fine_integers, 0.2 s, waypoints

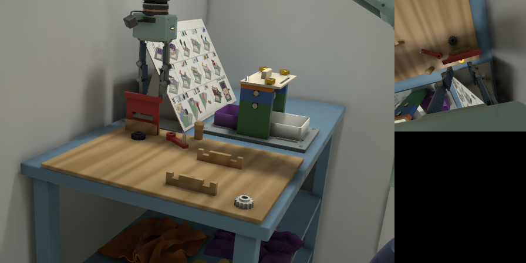R 685 -67 986, 0 0 -100, 100 -3 0, 44. Base. Camera 116 995 1262, 36 -88 -31, -91 -40 6
68539,-6743,98567,22518,21899,-100,4406,0,0,0

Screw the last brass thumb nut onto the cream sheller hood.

68872,-6593,93211,22106,22261,85,4405,51,63,-2
